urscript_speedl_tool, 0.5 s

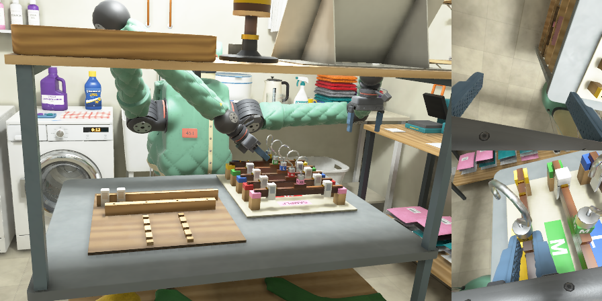R 167 406 1450, 73 65 23, 30 0 -95, 17. L 542 292 1505, 0 100 0, -97 0 -26, 110. Base. Camera 500, 1 26 97, 100 -5 0

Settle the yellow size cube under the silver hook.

speedl(in_tool([-0.002, 0.001, 0.000, 0.01, -0.01, 0.00]), a=5) # right
rq_move(229) # right
speedl(in_tool([0.001, 0.002, 0.000, 0.00, 0.00, 0.00]), a=5) # left
rq_move(0) # left
set_base([0.000, 0.000, 0.000])
